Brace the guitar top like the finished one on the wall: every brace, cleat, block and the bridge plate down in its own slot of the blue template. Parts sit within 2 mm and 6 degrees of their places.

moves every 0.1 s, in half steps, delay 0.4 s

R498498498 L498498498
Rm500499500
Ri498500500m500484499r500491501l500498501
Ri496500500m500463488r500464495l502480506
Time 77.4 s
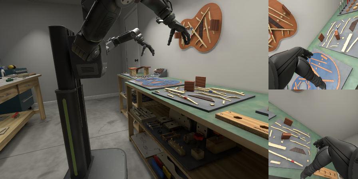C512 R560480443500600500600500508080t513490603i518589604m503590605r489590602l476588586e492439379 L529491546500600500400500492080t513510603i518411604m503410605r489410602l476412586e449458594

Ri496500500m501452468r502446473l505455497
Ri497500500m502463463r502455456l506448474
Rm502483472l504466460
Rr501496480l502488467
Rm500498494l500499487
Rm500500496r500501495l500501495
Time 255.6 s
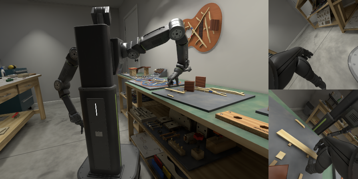C512 R570554496500600501407501462018t514518590i514560591m505537562r492534556l482533550e564459464 L378649529496600507506507400080t513510603i518411604m503410605r489410602l476412586e349544525

hold
hold
hold
hold
hold
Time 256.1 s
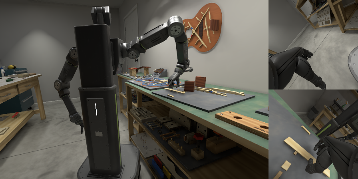C512 R570554489500600500411500454018t514518590i514560591m505537562r492534556l482533550e562455463 L378649529496600507506507400080t513510603i518411604m503410605r489410602l476412586e349544525

R502502502
R502506504
R502510504
R500514502
R500518502
R498520500
R498520500
R498516500
hold
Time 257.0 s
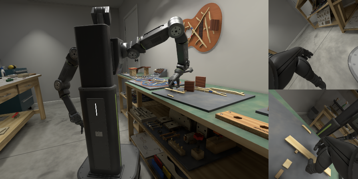C512 R571555490500600500411500454018t514518590i514560591m505537562r492534556l482533550e563456464 L378649529496600507506507400080t513510603i518411604m503410605r489410602l476412586e349544525

hold
hold
hold
Rt500505500i500495500
hold
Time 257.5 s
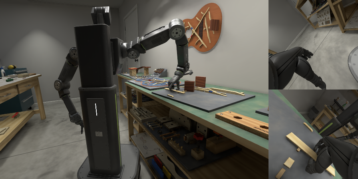C512 R571559490500600500411500454018t514518590i514560591m505537562r492534556l482533550e564458465 L378649529496600507506507400080t513510603i518411604m503410605r489410602l476412586e349544525

hold
Ri500495500
Rt500501500
Rt500502500i500495500
Rt500499500i500499500
Rt500502499i500497498m500500498r500500498l500500498
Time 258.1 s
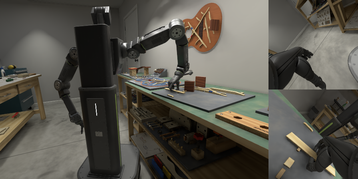C512 R571559490500600500411500454011t514523590i514556591m505537562r492534556l482533550e565458465 L378649529496600507506507400080t513510603i518411604m503410605r489410602l476412586e349544525

Rm500500497
Rt501505498i501496498r500500497l501500498
Ri501496499m500500497l501501498
Rm500500497r500500498
Rt500503499r500500498l500500498
Rm500500497r500500498l500500498
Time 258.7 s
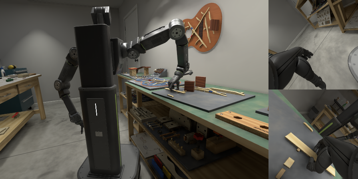C512 R571559490500600500411500454009t514523590i515553591m505537561r492534554l482533549e564458465 L378649529496600507506507400080t513510603i518411604m503410605r489410602l476412586e349544525

R500496500
R500480500m500500498r500500498l500501498
R497462508
R489456541500512500500
R479460581500524500500
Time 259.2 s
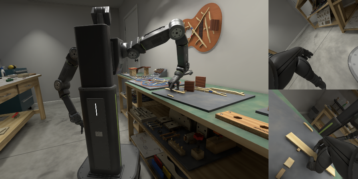C512 R571559490500600500411500454008t515524590i515553592m505537557r492534551l482534546e564458465 L378649529496600507506507400080t513510603i518411604m503410605r489410602l476412586e349544525

R472472616500534500500m500501499r500501499
R468484638500540502500
R466494648502544502500
R463498653502546500500
R463500653502546500500
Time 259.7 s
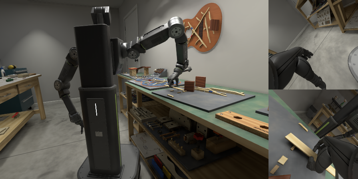C512 R569553495501600500409501459008t515524590i515553592m505537555r492534549l482535544e563456464 L378649529496600507506507400080t513510603i518411604m503410605r489410602l476412586e349544525

R461500653502546500500
R463500653502548500500
R461500653502548500500
R463502653502548500500
R461502653502546500500
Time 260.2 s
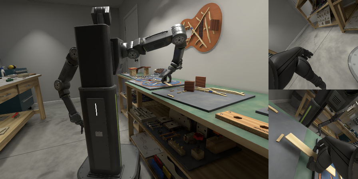C512 R563551526501600499401500489009t515524590i515553592m505538554r492535548l482535544e570466473 L378649529496600507506507400080t513510603i518411604m503410605r489410602l476412586e349544525

R463500655504546500500
R463500655504546500500
R463500655504548500500
R461500653502548498500
R461500653502548498500
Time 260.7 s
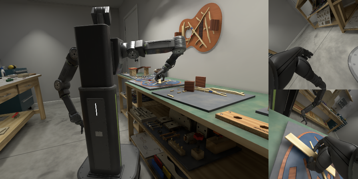C512 R555551558500600499403500523009t515524590i515553592m505538554r492535548l482535544e575481488 L378649530496600506506507400080t513510603i518411604m503410605r489410602l476412586e349544525

R461498653502546498500
R461500653502546498500e460542615
R461500653502546498500
R463500653504548498500
R463500651504546498500
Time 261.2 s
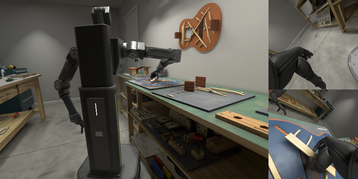C512 R548552591500600499416500554009t515524590i515553592m505538554r492535548l482535544e574497508 L378649530496600506506507400080t513510603i518411604m503410605r489410602l476412586e349544525

R464500643502544498500
R465502634502542498500
R470504616502536496500
R476506596502530496500
R482512571502522496500
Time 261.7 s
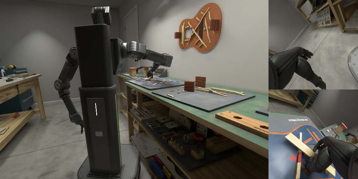C512 R540552623499600499438500579009t515524590i515553592m505538554r492535548l482535544e563505533 L378649530496600506506507400080t513510603i518411604m503410605r489410602l476412586e349544524

R488516547502514498500
R494514524502508498500
hold
hold
hold
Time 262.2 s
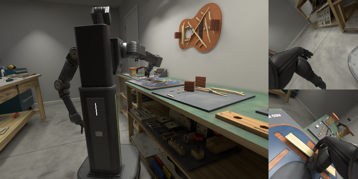C512 R535553647499600499459500591009t515524590i515553592m505538554r492535548l482535544e547505553 L378649530496600506506507400080t513510603i518411604m503410605r489410602l476412586e349544524

hold
hold
hold
hold
hold
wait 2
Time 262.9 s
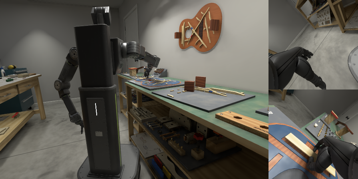C512 R534555651500600500462500593009t515524590i515553592m505538554r492535548l482535544e544505556 L378649530496600506506507400080t513510603i518411604m503410605r489410602l476412586e349544524

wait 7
R497500494
R495502490500502500500
R495506490
R499508494
hold
hold
R498500498
hold
hold
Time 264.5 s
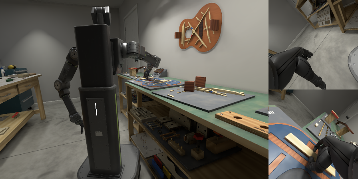C512 R533556649500600500463500593009t515524590i515553592m505538554r492535548l482535544e545506555 L378649530496600506506507400080t513510603i518411604m503410605r489410602l476412586e349544524

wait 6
R500502498
R500504498
R500506498
R500506498
hold
hold
hold
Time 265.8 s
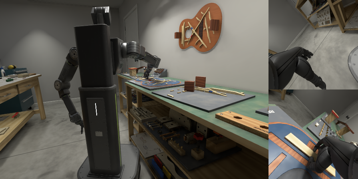C512 R533557649500600500463500593009t515524590i515553592m505538554r492535548l482535544e544507555 L378649530496600506506507400080t513510603i518411604m503410605r489410602l476412586e349544524

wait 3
Rt500502499i500497499
Rt500500499i500499500
Rt500499500i500501500
Rt500498500i500502500
Rt500497500i500503500
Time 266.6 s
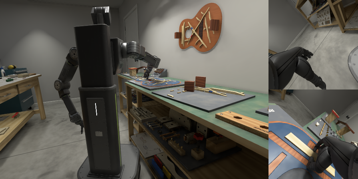C512 R533558649500600500463500593009t515524590i515553592m505538554r492535548l482535544e544507555 L378649530496600506506507400080t513510603i518411604m503410605r489410602l476412586e349544524

Rt500497500i500504500
Rt499497500i499506500
hold
Ri499504501
hold
